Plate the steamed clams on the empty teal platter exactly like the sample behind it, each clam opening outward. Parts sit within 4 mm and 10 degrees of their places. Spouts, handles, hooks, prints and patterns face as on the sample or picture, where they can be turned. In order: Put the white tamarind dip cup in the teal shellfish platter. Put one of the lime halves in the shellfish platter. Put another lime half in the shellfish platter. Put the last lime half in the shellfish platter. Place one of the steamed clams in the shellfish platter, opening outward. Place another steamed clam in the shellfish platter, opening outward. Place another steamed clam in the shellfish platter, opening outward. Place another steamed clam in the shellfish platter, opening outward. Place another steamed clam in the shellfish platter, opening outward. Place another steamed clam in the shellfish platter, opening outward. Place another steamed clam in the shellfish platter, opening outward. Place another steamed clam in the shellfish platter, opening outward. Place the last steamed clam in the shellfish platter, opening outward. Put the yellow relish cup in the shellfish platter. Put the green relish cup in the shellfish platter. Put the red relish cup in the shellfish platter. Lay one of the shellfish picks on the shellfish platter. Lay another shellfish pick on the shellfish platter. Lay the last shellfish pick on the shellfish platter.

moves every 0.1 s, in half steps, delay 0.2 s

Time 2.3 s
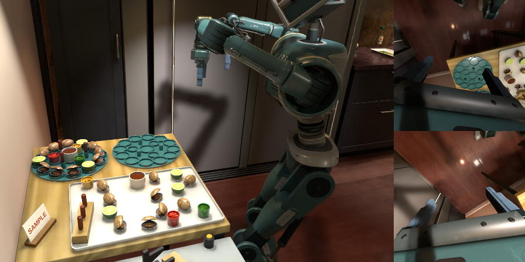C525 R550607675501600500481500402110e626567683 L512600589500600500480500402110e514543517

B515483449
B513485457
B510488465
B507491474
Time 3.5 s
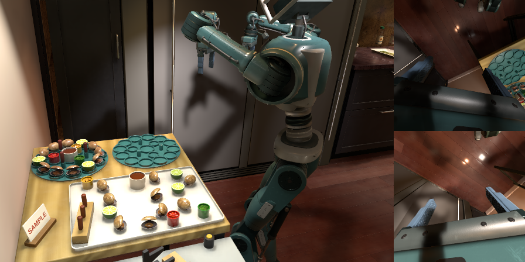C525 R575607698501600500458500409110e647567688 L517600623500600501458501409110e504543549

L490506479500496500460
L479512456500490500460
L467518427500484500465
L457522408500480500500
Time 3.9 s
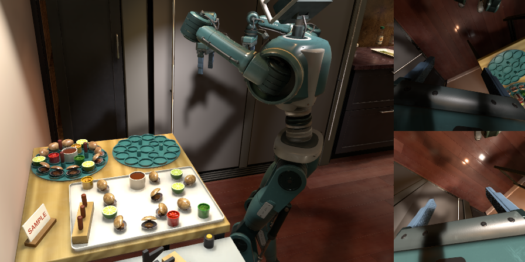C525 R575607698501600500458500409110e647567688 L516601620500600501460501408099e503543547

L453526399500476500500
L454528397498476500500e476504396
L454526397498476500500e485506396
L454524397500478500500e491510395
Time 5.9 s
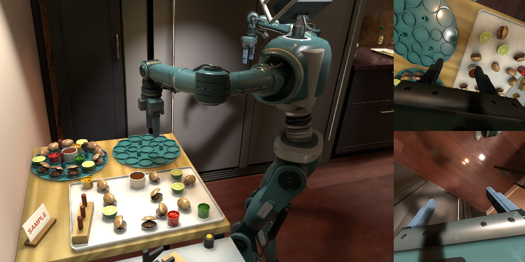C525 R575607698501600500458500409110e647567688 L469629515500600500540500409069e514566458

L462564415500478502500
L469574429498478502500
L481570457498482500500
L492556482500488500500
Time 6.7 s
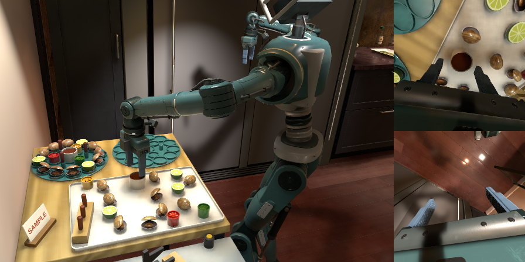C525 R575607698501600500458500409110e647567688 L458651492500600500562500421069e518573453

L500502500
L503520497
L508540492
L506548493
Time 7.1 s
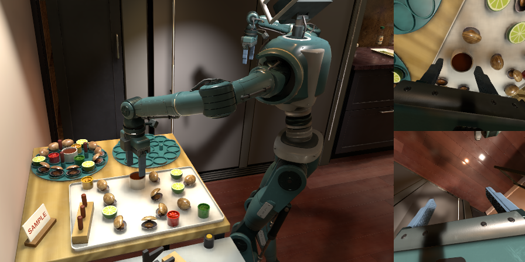C525 R575607698501600500458500409110e647567688 L458652492500600500562500421069e518573454

L502544498
L500528500
L500510500500498500500
hold
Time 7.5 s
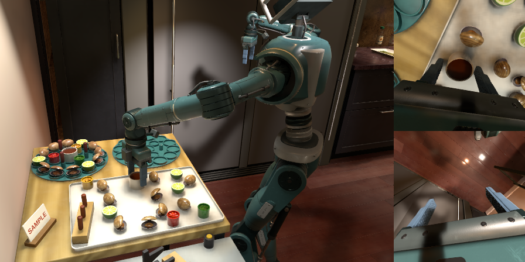C525 R575607698501600500458500409110e647567688 L459661491500600500562500421069e517575454

L500500500500500500481
hold
hold
hold
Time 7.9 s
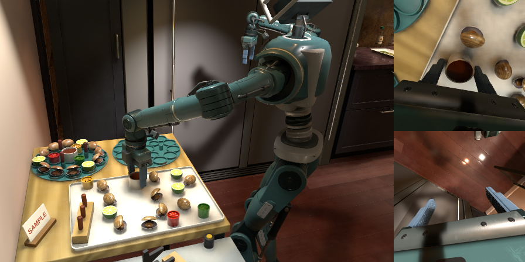C525 R575607698501600500458500409110e647567688 L459661491500600500562500422060e517575455

hold
hold
L500480500500500500496
L502456502
L500426510502496500500
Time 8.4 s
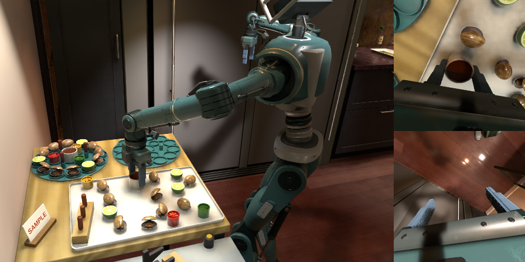C525 R575607698501600500458500409110e647567688 L459661491500600500562500422053e517575455

L500412527500494500500
L499426557500488500500
L500456590500482500500
L500482609500478500500
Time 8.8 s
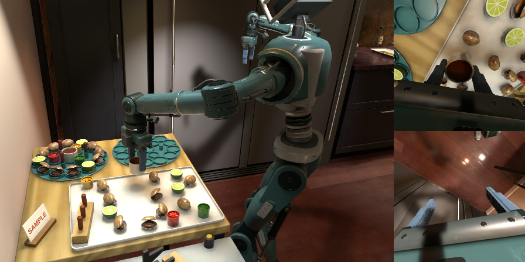C525 R575607698501600500458500409110e647567688 L459646495499600500565500424053e519573453

L499496613500478500500e442480558
L500504615500478500500e439482568
L501506613500478500500e442486573
L501506613502478500500e448488576
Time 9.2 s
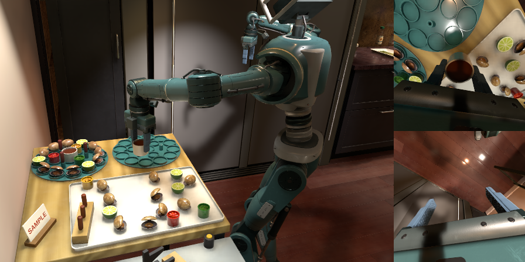C525 R575607698501600500458500409110e647567688 L459642517500600500576500435053e510570462

L499508613502478500500
L500520609500478500500
L502532601500480500500
L501542570502484500500
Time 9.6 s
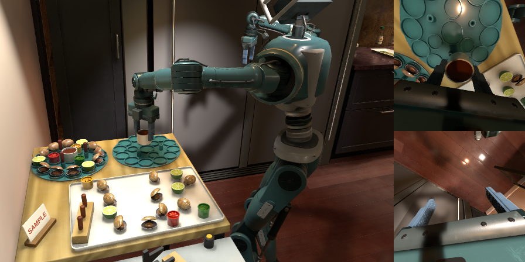C525 R575607698501600500458501409110e647567688 L459645544500600500586499450053e496568483

L500542535502488502500
L500528510
L500510502
hold
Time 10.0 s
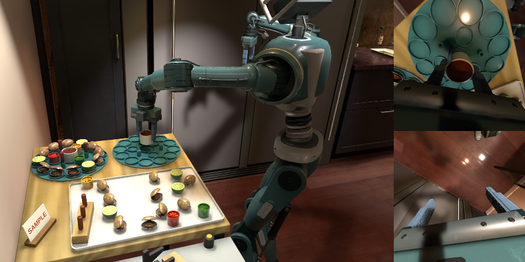C525 R575607698501600500458500409110e647567688 L459653554500600500591500458053e492571492

hold
L500510498
L499522496
L499526496
L500522498
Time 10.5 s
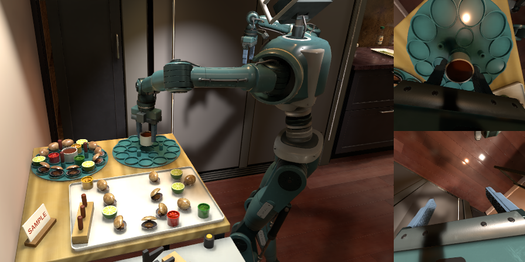C525 R575607698501600500458500409110e647567688 L459654554500600500591500457053e492571492

L500518500
L500516500500500500512
L500510500
hold
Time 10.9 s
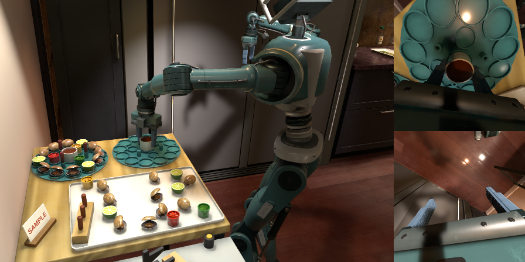C525 R575607698501600500458500409110e647567688 L459659553500600500590500457054e492574493

hold
hold
hold
L500480500
L500454498
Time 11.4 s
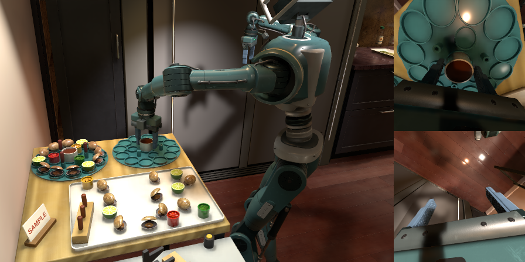C525 R575607698501600500458500409110e647567688 L459660553500600500590500457065e492574493

L504428491500498500500e509460477
L512418476500498500493
L527440445500496500500
L544474416500494498500
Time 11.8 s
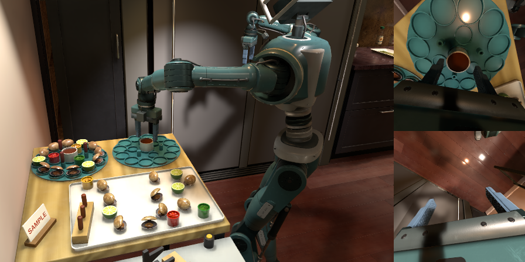C525 R575607698501600500458500409110e647567688 L460647551499600500591501458061e494568488

L552498399500492498500
L550502397498494500500
L552504399498494500500
L552504399500494498500
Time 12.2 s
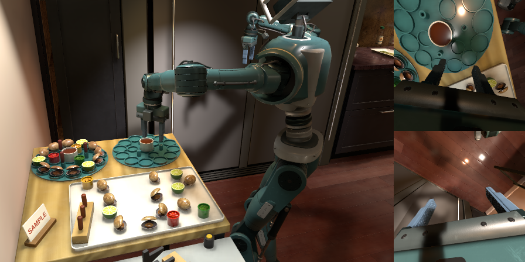C525 R575607698501600500458500409110e647567688 L469644534500600501592501462058e501567473

L552504399500494498500
L552504399498492500500
L551504401498492500500
L549506400500494498500
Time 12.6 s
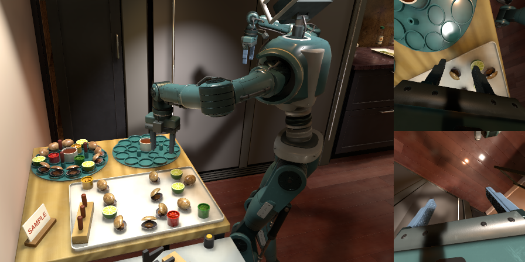C525 R575607698501600500458500409110e647567688 L481645510499600500594501467058e523574450

L550512399500494498500e615542454
L548518404498494500500e610544468
L538526431498494500500e580528481
L524532456
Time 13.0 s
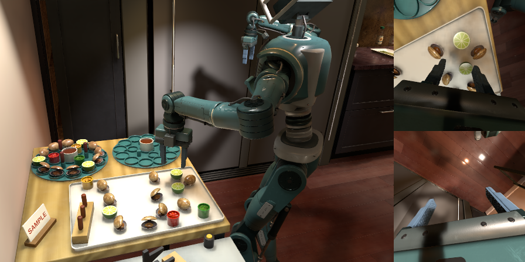C525 R575607698501600500458500409110e647567688 L490647492500600501596500471058e541580441

L509522479
L502508492
hold
hold
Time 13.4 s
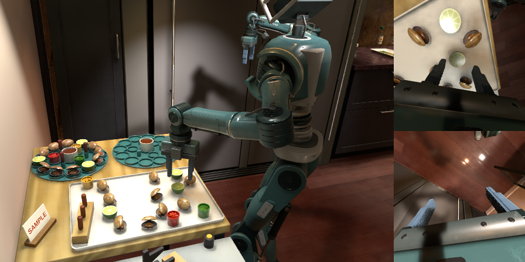C525 R575607698501600500458500409110e647567688 L495651484500600500596500473058e553584439

L496510501
L492522500
L494538501
L496546501
L500542500
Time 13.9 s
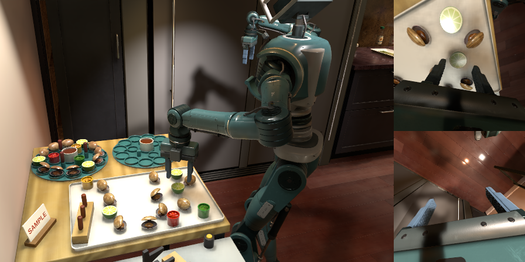C525 R575607698501600500458500409110e647567688 L494654484500600500596500473058e552584439

L500530500
L500516500
hold
hold
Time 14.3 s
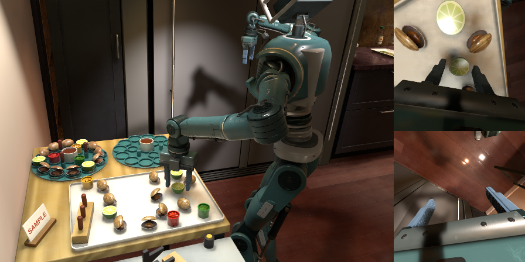C525 R575607698501600500458500409110e647567688 L493662484500600500596500473058e548582440

L500498500500500500480
hold
hold
hold
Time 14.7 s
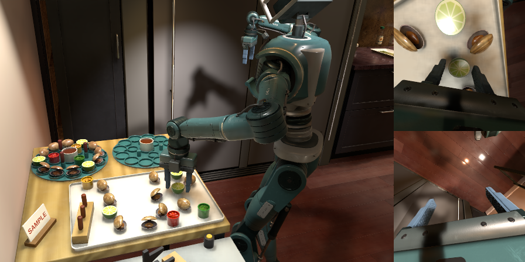C525 R575607698501600500458500409110e647567688 L493663484500600500596500473049e548582440

hold
hold
L500480500
L500458502500500500497
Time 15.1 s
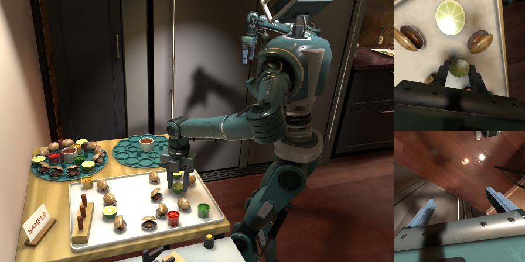C525 R575607698501600500458500409110e647567688 L493662484500600500596500473041e548582440

L496432509500498500500
L491420521500496500497
L478440552500494500497
L466474585500492500500
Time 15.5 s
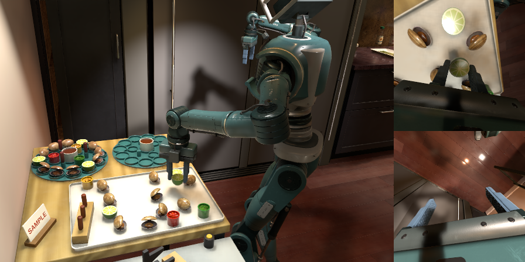C525 R575607698501600500458500409110e647567688 L493650486500600500597500474041e550582439

L458496601500490500500
L458504603500488500500
L460506602500488500500
L460508602500488500500
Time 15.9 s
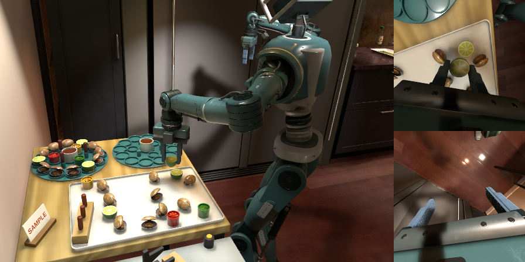C525 R575607698501600500458500409110e647567688 L486647502500600500598500480040e535578444

L460512602502490500500
L464520596502490500500
L471526571502492502500
L482530543500494502500e463498545
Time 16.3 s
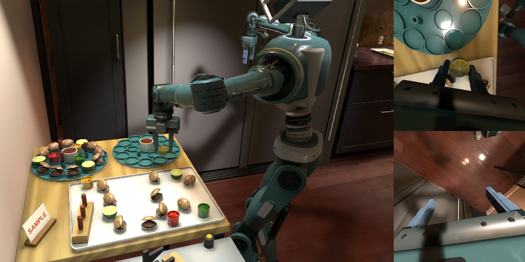C525 R575607698501600500458501409110e647567688 L478649524501600500599499488040e513572458

L492520517e483498523
L497506505
L500500500502500500500
hold
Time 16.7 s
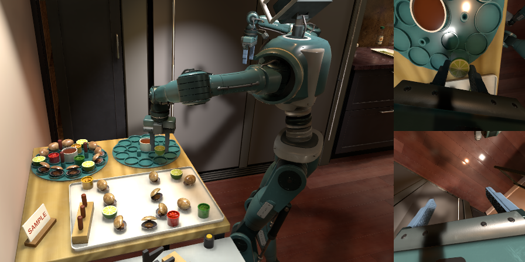C525 R575607698501600500458500409110e647567688 L474654532500600500600500492040e504571469

L500502498
L500516498
L500532498
L500538500
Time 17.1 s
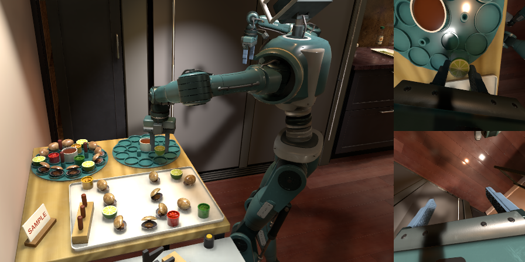C525 R575607698501600500458500409110e647567688 L474655532500600500600500492040e504572469

L500532500500500500513
L500518500
hold
hold
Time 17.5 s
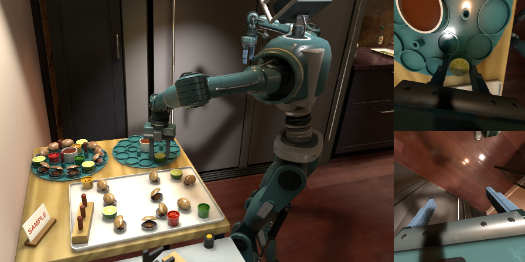C525 R575607698501600500458500409110e647567688 L474661532500600500600500492053e502574470

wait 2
L500482500
L503464497
L513446478500496500500
L528442457500490500504
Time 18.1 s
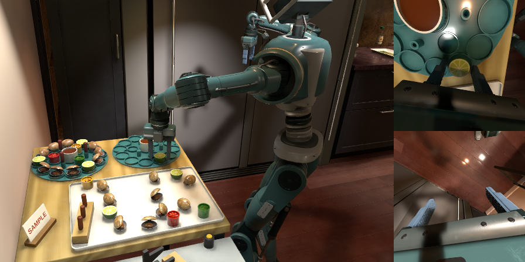C525 R575607698501600500458500409110e647567688 L474660532500600500600500492053e503574470

L539456435500488500500
L549480421500490500500
L552498415500490500500
L551506419498490500500
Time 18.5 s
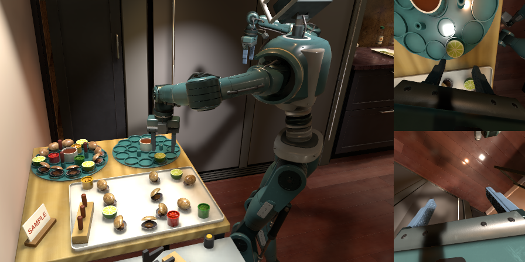C525 R575607698501600500458500409110e647567688 L479650524500600500600500497057e512572459

L539512437498492498500
L526514457500494498500
L513510480500496500500
hold
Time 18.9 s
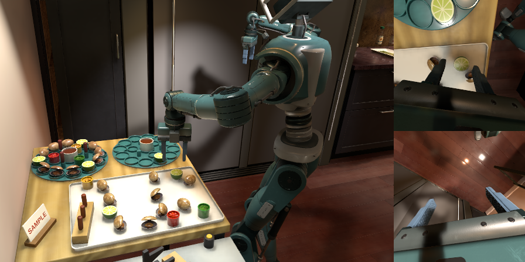C525 R575607698501600500458500409110e647567688 L489650508500600500600500504057e529576447

L500500500
hold
hold
L500510500
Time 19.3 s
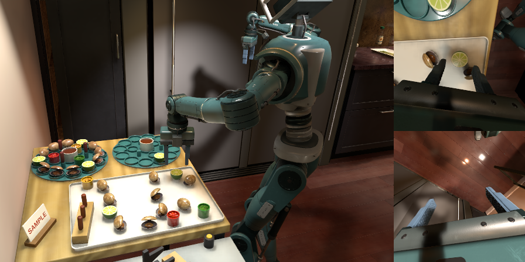C525 R575607698501600500458500409110e647567688 L491651505500600500600500506057e532577445

L500524500
L500540500
L500546500
L500540500500502500500
L500530500
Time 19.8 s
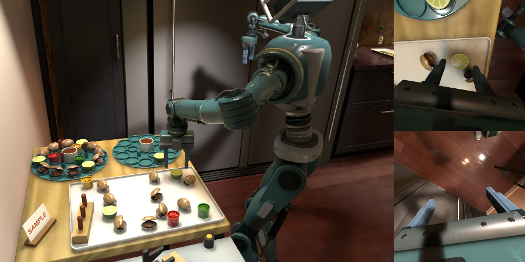C525 R575607698501600500458500409110e647567688 L491656505500600500600500506057e531577446

L502516500
hold
L500500500
L500500500500500500481
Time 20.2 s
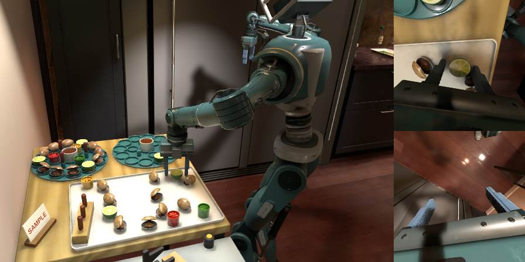C525 R575607698501600500458500409110e647567688 L491663505500600500600500505057e528577447

hold
hold
hold
hold
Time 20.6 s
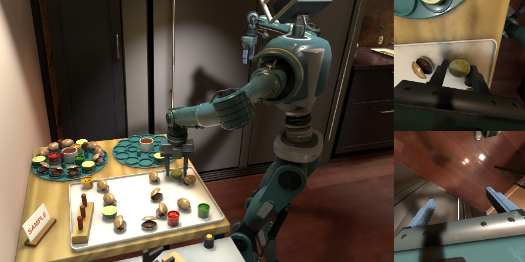C525 R575607698501600500458500409110e647567688 L491663505500600500600500505043e528577447

hold
L500478502500500500496
L496458507
L488444536500502500500
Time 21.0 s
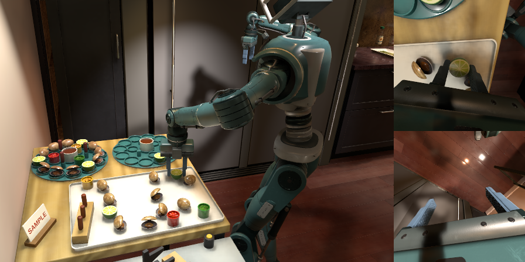C525 R575607698501600500458500409110e647567688 L491661505500600500600500505041e529577447

L480446569500504500500
L472460594498506500500
L468478604498506500500
L467492609500506500500e409478586
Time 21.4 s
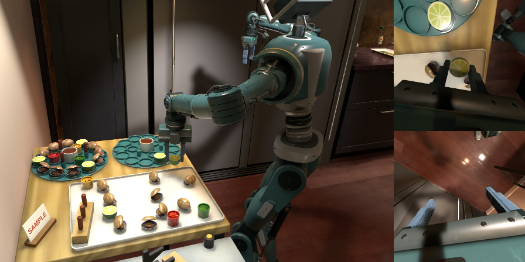C525 R575607698501600500458500409110e647567688 L487651518500600500600500502040e519575453

L469500610502506500500e417480594
L468502612502506500500
L468504612502506500500
L469504610500506500500
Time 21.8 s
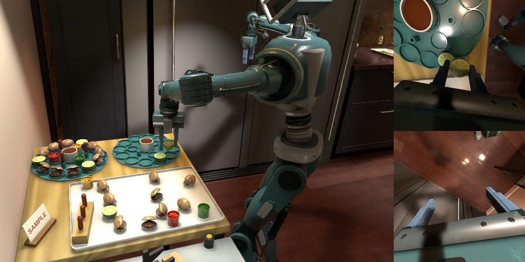C525 R575607698501600500458501409110e647567688 L481650541500600499600500498040e501571473

L469504610500506500500
L469506610502506502500
L470510604502506502500
L475516583500506500500
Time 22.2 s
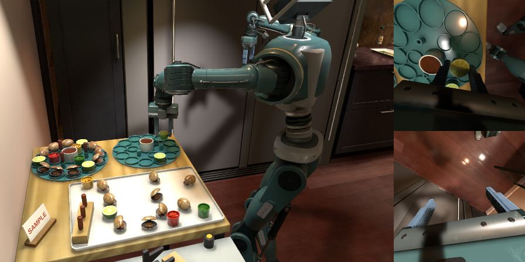C525 R575607698501600500458501409110e647567688 L475651561501600499600499494040e493572490

L483520556
L492514527502502500500
L496504507
hold
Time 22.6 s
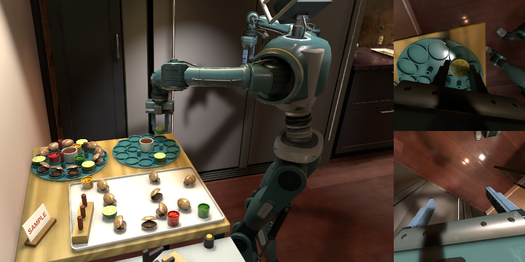C525 R575607698501600500458500409110e647567688 L471654577501600499600499491040e489575508

hold
L500518500
L500534500e500508510
Re500498500 L500538500e499512512
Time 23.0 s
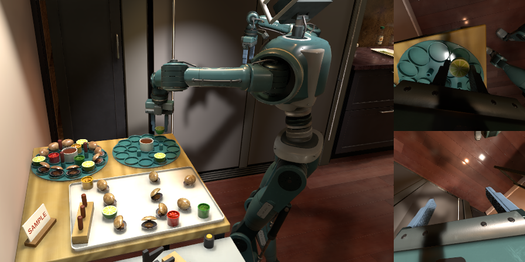C525 R575607698501600500458500409110e647567688 L470654577500600500600500491040e489576508

L498530500500500500513
hold
L500504500
hold
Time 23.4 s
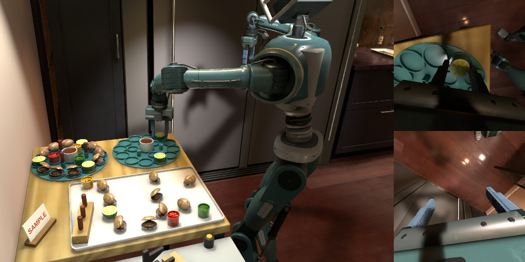C525 R575607698501600500458500409110e647567688 L470662577501600500600499491048e489578510

hold
hold
L500482498
L498460491
L492446463500498500500
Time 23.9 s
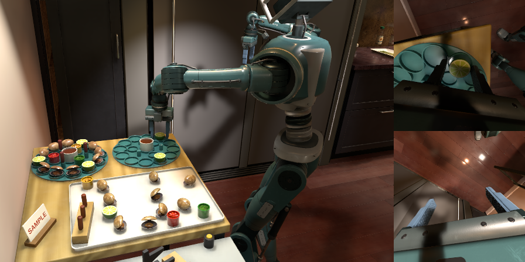C525 R575607698501600500458500409110e647567688 L470662577501600500600499491053e489579510

L486448433500496500504
L482460408
L480476397500498500500
L479490393500496500500
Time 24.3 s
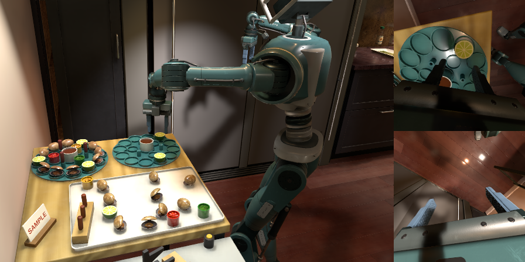C525 R575607698501600500458500409110e647567688 L468650565500600500600500492057e490573497

L481496393
L479498393498496500500
L479500393e539498427
L479502393500496500500e539496435
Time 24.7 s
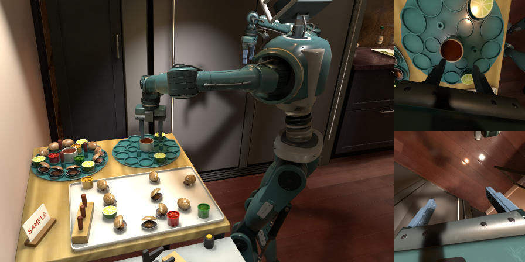C525 R575607698501600500458500409110e647567688 L463649542500600500600500495057e497572479

L479502393
L479500393500496500500
L479500393
L479500393498496500500
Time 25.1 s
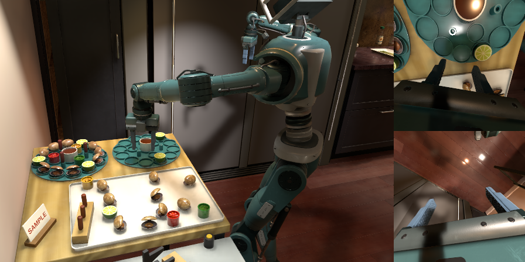C525 R575607698501600500458500409110e647567688 L459649519500600500600500497057e506573465

L479502393
L479502393500496500500
L479500393
L479500393500496500500
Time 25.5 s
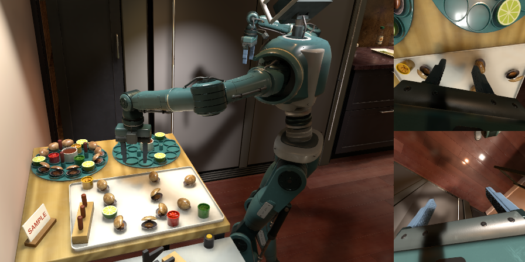C525 R575607698501600500458500409110e647567688 L455649497500600500600500500057e515574456

L479500393
L479500393498496502500
L479502393
L479502395500496500500
